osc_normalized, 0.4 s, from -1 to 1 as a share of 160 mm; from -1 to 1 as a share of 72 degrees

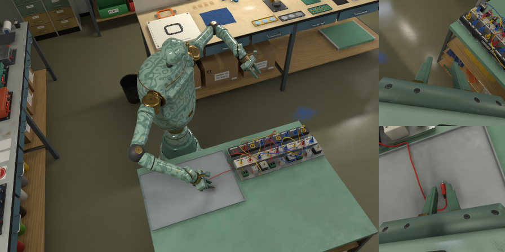R 476 -392 49, 43 40 -81, 66 -75 -1, 19. L 460 387 240, 70 -7 -71, -9 -100 1, 40. Base. Camera 912 -1157 1640, -36 53 -77, 88 47 -9

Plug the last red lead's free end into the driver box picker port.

[0.009, 0.010, -0.177, 0.000, 0.000, -0.007, 0.67, 0.000, 0.000, 0.000, 0.000, 0.000, 0.000, 0.28, 0.000, 0.000, 0.000]
